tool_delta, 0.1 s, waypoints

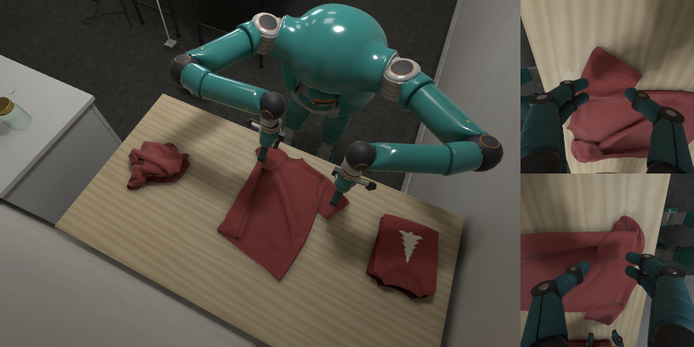R 36 853 501, -1 100 -1, 43 1 90, 50, tips 0 -34 145, 12 34 147, -12 34 147. L 253 878 368, -1 100 -1, -45 -1 -89, 52, tips 0 34 146, 12 -34 147, -12 -34 147. Base. Camera 950, 1 90 44, 100 -1 0

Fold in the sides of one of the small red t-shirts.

R487498534498500500500t500499500i500500500m500499500 L503504530502501500499t500499500i500501500m500501500 B500500500
